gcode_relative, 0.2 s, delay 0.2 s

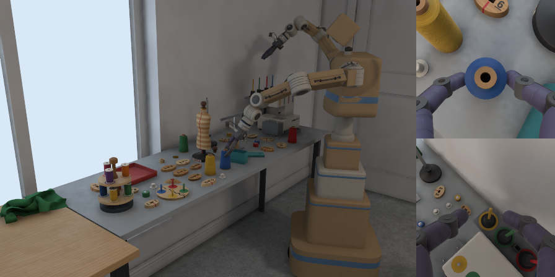R 484 -324 481, 68 18 -71, 25 -97 0, 37, tips 0 -27 146, 0 26 146. L 609 427 83, 51 14 -85, 25 -97 0, 39, tips 0 28 146, 0 -27 146. Base. Camera 344 2223 721, 19 -94 -30, -98 -19 0

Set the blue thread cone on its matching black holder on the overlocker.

T1 G91 G1 X0.0 Y0.0 Z0.0 A0.0 B0.0 C0.0 S36.9
T2 G91 G1 X-0.4 Y-3.3 Z21.4 A0.0 B0.1 C-0.3 S23.2
T2 M100 (thumb) 0.0 -1.6 -0.3
T2 M100 (index) 0.0 1.4 -0.5
